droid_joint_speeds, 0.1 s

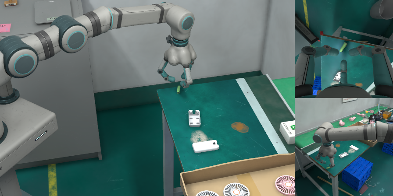R joints -71 74 0 30 0 76 44, 333 714 46, 0 0 -100, 89 46 0, 35, tips 0 -28 161, 23 13 160, -23 13 160. Camera 1148 -644 1201, -46 64 -61, 83 56 -3

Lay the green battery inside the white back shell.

[0.01, 0.28, -0.06, -0.20, 0.00, -0.02, -0.01, 0.81, 0.000, 0.000, 0.000, 0.000, 0.000, 0.000, 0.000, 0.000, 0.000]
